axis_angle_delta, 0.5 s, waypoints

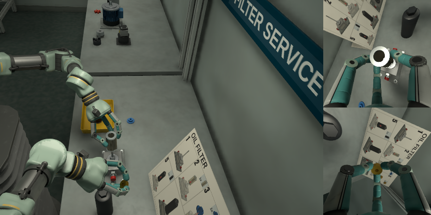R 548 -211 239, 74 0 -67, 67 -12 73, 20, tips 0 -18 145, 16 9 145, -15 9 145. L 534 24 178, 46 -57 -68, -78 -63 0, 32, tips 0 42 147, 13 -8 146, -13 -8 145. Base. Camera 521 -607 931, 20 70 -68, 98 -19 10

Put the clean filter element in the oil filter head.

right position: 0.0 0.0 0.0; rotation: 0.99 -0.10 -0.12 0.1; gripper: 0.6; thumb: -0.1 1.3 -0.6; index: -1.5 -0.8 -0.8; middle: 1.9 -1.0 -1.1
left position: 0.0 0.0 -5.6; rotation: 0.58 0.81 0.08 1.0; gripper: 1.7; thumb: 0.0 -0.8 -0.2; index: 0.0 0.5 -0.1; middle: 0.1 0.5 -0.2
base: 0.0 0.0 0.0
